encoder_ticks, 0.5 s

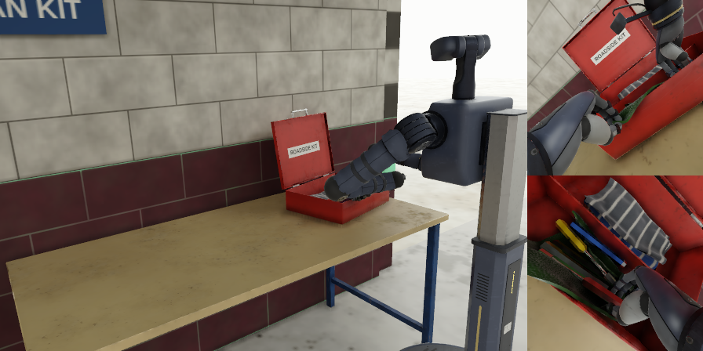R joints 41 15 -34 71 34 -88 9, 579 -139 54, -42 -7 -90, 85 30 -42, 16, tips 15 35 123, 21 67 126, 3 66 126, -12 58 122, -27 60 109. L joints 48 25 -95 116 -20 -98 96, 477 41 105, 48 5 -88, -87 -9 -48, 0, tips 16 -45 122, 20 -58 125, 4 -56 124, -13 -53 122, -28 -54 109. Torso joints 782. Base. Camera -775 1375 697, 80 -54 -25, -56 -82 -4
2518,2214,1663,2861,2439,1041,2152,16,15,35,123,21,67,126,3,66,126,-12,58,122,-27,60,109,2588,2331,972,3365,1825,937,3142,0,16,-45,122,20,-58,125,4,-56,124,-13,-53,122,-28,-54,109,782,0,0,2048

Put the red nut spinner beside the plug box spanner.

2520,2210,1655,2853,2434,1038,2149,1,19,60,113,20,47,120,5,55,122,-12,58,122,-27,60,109,2588,2331,972,3365,1824,937,3142,0,16,-54,118,20,-49,122,4,-54,123,-13,-53,122,-28,-54,109,782,0,0,2048
